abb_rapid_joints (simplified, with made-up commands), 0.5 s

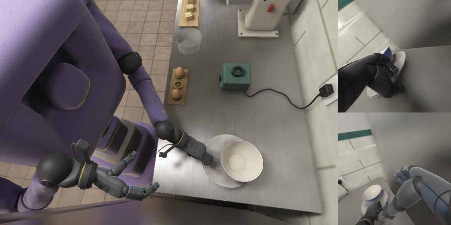R joints 5 18 -28 141 -7 -77 89, 412 -114 1185, 48 65 -59, 83 -56 5, 83, tips 17 -11 104, 26 92 107, 7 92 107. L joints 28 0 -50 64 -30 -44 65, 548 14 925, 35 -3 -94, -93 7 -35, 30, tips 17 -18 106, 26 -64 106, 7 -64 106. Torso joints 538. Camera 539 -118 1681, -22 34 -92, 93 36 -10
T_ROB_R: MoveAbsJ [5.0,17.6,-28.4,141.0,-6.9,-76.5,88.5], v10, fine, tool0;
T_ROB_R: g_MoveTo 82.6;
T_ROB_R: Set_thumb [16.7,-10.8,104.2];
T_ROB_R: Set_index [26.3,91.7,106.6];
T_ROB_R: Set_middle [7.2,91.7,106.6];
T_ROB_L: MoveAbsJ [27.7,-0.2,-49.6,63.6,-30.0,-43.8,64.7], v10, fine, tool0;
T_ROB_L: g_MoveTo 29.9;
T_ROB_L: Set_thumb [16.8,-18.4,105.6];
T_ROB_L: Set_index [26.3,-63.9,106.3];
T_ROB_L: Set_middle [7.2,-63.9,106.3];
Set_torso [538.3];

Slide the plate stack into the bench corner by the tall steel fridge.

T_ROB_R: MoveAbsJ [5.1,17.6,-28.4,140.9,-6.9,-76.6,88.5], v10, fine, tool0;
T_ROB_L: MoveAbsJ [18.0,-0.1,-54.2,76.5,-35.6,-51.7,64.6], v200, fine, tool0;
T_ROB_L: g_MoveTo 26.8;
T_ROB_L: Set_thumb [16.1,-17.8,105.4];
T_ROB_L: Set_index [26.3,-59.5,107.3];
T_ROB_L: Set_middle [7.2,-61.7,106.3];
